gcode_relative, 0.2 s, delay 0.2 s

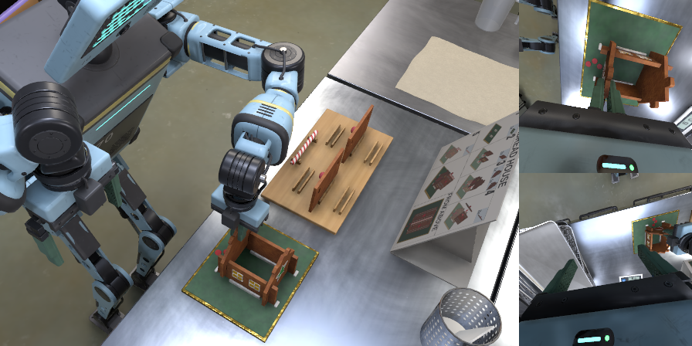R 379 -310 427, 1 0 -100, 0 100 0, 110. L 474 -32 131, 0 0 -100, 100 0 0, 7. Base. Camera 767 -546 1045, -29 57 -77, 85 52 7

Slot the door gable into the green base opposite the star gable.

T2 G91 G1 X-0.1 Y-0.1 Z-4.4 A0.0 B0.0 C0.0 S7.5
